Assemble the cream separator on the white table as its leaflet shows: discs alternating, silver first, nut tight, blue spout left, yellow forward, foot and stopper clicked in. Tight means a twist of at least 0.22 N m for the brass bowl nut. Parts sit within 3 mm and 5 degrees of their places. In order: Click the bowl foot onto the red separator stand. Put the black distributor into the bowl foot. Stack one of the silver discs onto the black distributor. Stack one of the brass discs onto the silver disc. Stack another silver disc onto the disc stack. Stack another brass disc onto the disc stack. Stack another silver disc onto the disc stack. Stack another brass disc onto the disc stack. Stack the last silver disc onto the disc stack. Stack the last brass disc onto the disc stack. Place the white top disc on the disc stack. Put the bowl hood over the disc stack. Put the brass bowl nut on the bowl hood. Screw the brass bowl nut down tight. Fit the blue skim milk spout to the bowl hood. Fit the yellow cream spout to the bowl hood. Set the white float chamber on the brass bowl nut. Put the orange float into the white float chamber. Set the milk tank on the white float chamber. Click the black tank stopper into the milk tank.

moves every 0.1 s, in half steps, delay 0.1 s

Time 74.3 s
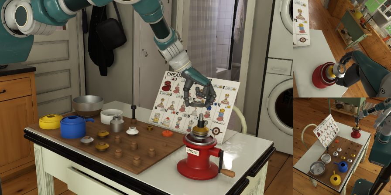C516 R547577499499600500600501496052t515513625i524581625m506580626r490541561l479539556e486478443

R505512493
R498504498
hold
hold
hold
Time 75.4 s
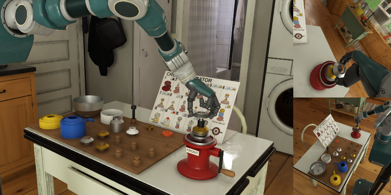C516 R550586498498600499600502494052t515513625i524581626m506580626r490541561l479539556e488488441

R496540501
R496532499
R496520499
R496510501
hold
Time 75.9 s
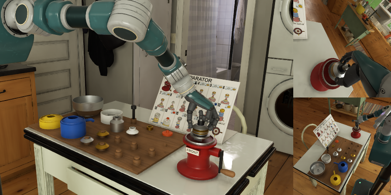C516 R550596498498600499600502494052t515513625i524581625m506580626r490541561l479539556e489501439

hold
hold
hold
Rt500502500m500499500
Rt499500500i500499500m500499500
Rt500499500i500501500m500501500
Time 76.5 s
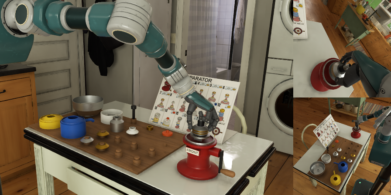C516 R550597498498600499600502494052t515513625i524581626m506580626r490541561l479539556e488502439

R498494498t500498500i500502500m500502500
R496472499t500498500i500503500m500503500
R494446501t500497500i500504500m500503500
R489422506t500492500i500508500m500509500r500500502l500500501
R479410508500498500500t500491500i500509500m500510500l500500502e490394522
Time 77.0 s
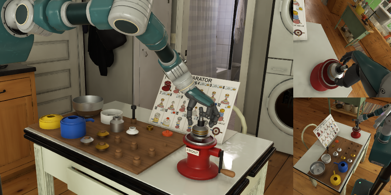C516 R550593498498600499600502494057t515511625i524583626m506582626r490541561l479539556e489494440

R458422516500494500500
R437448522500490500500r500500502l500500502
R418484528500488500500r500500502l500500502
R405514534500486500500
R401536537498484502500r500500502e509528496
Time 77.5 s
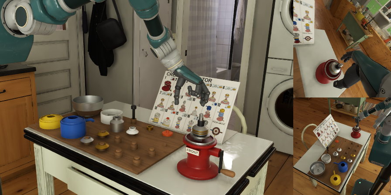C516 R537575503499600500600501501076t515502625i524593626m506593626r490540564l479539559e485474443

R403546537500484502500
R407550534500484500500
R407552534500486500500
R407556534500486500500
R409558534500486500500
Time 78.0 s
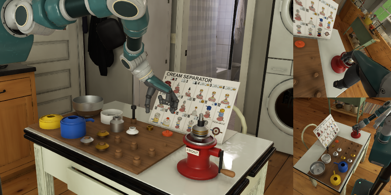C516 R511587513499600499599501515076t515501625i524593626m506593626r490540566l479539559e488490440

R411560533500486500500
R411560533500486500500
R411562533500486500500
R413562533500486500500
R412562531500486500500
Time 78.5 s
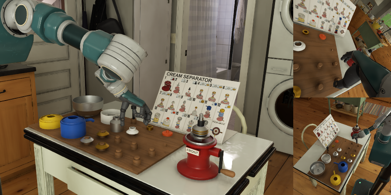C516 R487602522499600500596501528076t515501625i524593626m506593626r490540566l479539559e482530437

R412564531500486500500
R414562530500486500500
R420558529502488498500e457568522
R433550525502490498500
R447538520500492500500
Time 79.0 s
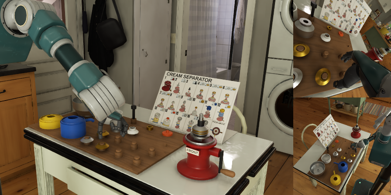C516 R464619531500600500592500540076t515501625i524593626m506593626r490540566l479539559e469556443

R464526513500494502500
R477516506500496500500
R488506502500498500500
R494502501
hold
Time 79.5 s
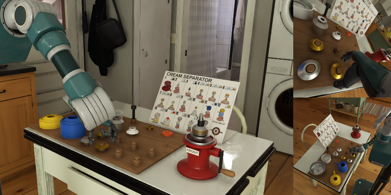C516 R455625534500600500590500545076t515501625i524593626m506593626r490540566l479539559e464563446

hold
hold
R500512500t500504500i500495500m500495500
R500524500t500510500i500489500m500489500
R498524500t500510500i500489500m500489500
R498518500t500509500i500496500m500495500
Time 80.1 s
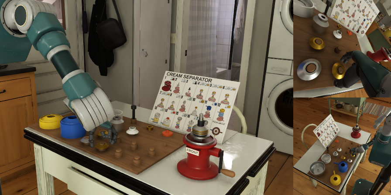C516 R455629534500600500590500545063t515507625i524585626m506586626r490540566l479539559e463563446

R496510501t500502500i500497500m500496500
Rt500502500
Ri500497500m500497499r500500499
Rt500503500m500497499r500500497l500500498
Ri500497499
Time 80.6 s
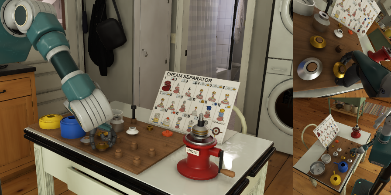C516 R455631534500600500590500545053t515512625i524581626m506580625r490540566l479539559e462564446

Rr500500497l501500497
Rt500504500m500498500r500500497
Rt500504499i499499500l500501498
Rr499501498
Ri500498501m500498500
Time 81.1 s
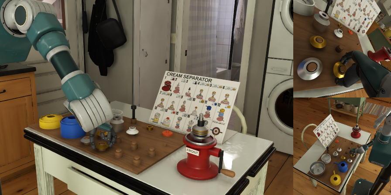C516 R455631534500600500590500545052t515512625i524580625m506579625r491540562l479540556e462564446

hold
hold
Rt500502500
Ri499499499r500500501
Rt500501500l501499501
Rm500499499r500500502
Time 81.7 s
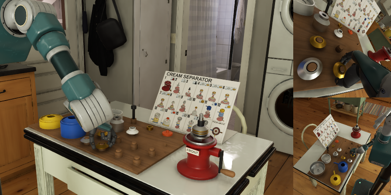C516 R455631534500600500590500545052t515512624i524580626m506579626r490541561l478540555e462564446

Ri500499500m500499500l501499502
Rt501504500l500500501
R498490500t501505500i500498500m500498500
R498476500r500500499l500500499
R502462498t500505500i500497500r500500498l500500498
